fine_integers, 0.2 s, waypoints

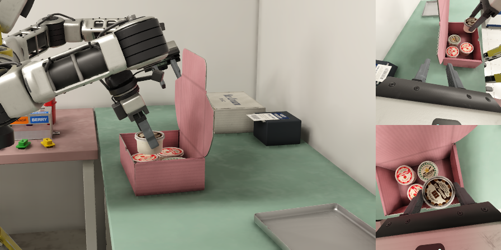R 388 -68 119, 42 -3 -91, -8 -100 0, 72. L 526 197 203, 12 -78 -62, -96 7 -27, 41. Base. Camera 31 -1383 519, 31 91 -26, 95 -33 0
38841,-6805,11925,30468,-1199,6769,7151,52560,19697,20270,15636,-19281,10419,4084,0,0,0

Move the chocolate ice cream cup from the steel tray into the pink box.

39006,-6787,7587,30459,-1179,6743,6985,52553,19682,20272,15662,-19251,10425,4084,-6,0,0
